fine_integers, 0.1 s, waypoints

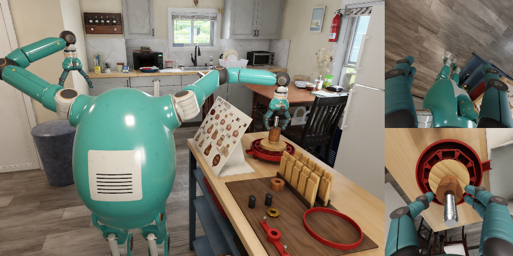R 210 -686 166, 0 1 -100, 6 100 1, 59, tips 0 -38 145, 12 38 147, -12 38 147. L 323 323 338, 0 0 -100, 64 -77 0, 126, tips 0 75 145, 12 -74 147, -12 -74 147. Base. Camera -942 -246 605, 93 -2 -36, -2 -100 1
20974,-68579,16622,980,31382,108,5916,0,-3833,14536,1152,3796,14683,-1151,3790,14667,32299,32341,33828,29510,10661,-17,12610,0,7514,14545,1151,-7404,14656,-1152,-7404,14655,0,0,0

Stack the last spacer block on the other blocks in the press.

19021,-67801,17823,787,31384,-21,6469,0,-4075,14528,1151,4053,14677,-1152,4081,14659,32251,32346,33876,29507,10661,-16,12610,0,7514,14544,1152,-7403,14656,-1151,-7404,14655,30,28,3
